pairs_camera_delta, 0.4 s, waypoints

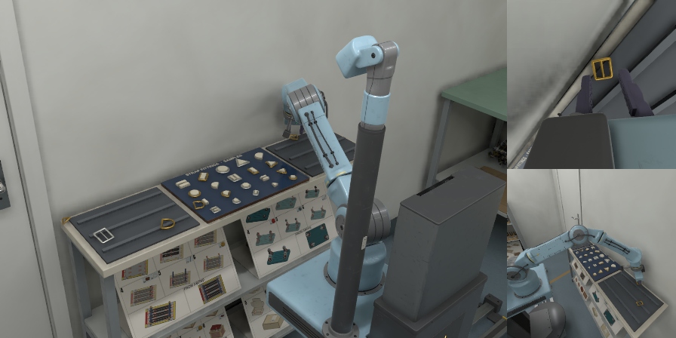R 139 -146 2151, -2 59 81, 100 4 0, 36. Base. Camera 1847, 3 -86 -51

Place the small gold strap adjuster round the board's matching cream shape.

position x=+0 y=+18 z=+10 rotation rx=+0.4 ry=+0.2 rz=-0.3
